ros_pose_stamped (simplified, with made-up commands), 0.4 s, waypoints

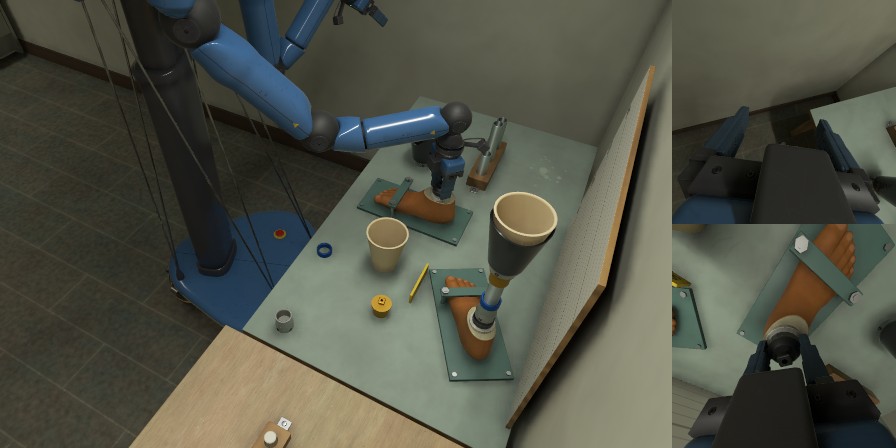R 621 -98 120, 0 0 -100, -45 89 0, 43. L 372 506 288, 50 50 -71, 71 -71 0, 94. Base. Camera 491 -1100 1044, -10 67 -74, 99 15 0
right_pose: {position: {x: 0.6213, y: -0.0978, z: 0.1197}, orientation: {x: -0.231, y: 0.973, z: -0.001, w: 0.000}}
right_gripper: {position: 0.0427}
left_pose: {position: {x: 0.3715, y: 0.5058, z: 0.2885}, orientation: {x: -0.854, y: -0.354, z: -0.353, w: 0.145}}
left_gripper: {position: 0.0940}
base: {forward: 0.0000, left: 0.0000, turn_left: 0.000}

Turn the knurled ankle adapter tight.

right_pose: {position: {x: 0.6215, y: -0.0977, z: 0.1203}, orientation: {x: -0.217, y: 0.976, z: -0.001, w: 0.000}}
right_gripper: {position: 0.0557}
left_pose: {position: {x: 0.3717, y: 0.5060, z: 0.2883}, orientation: {x: -0.854, y: -0.354, z: -0.353, w: 0.145}}
base: {forward: 0.0002, left: -0.0001, turn_left: 0.000}
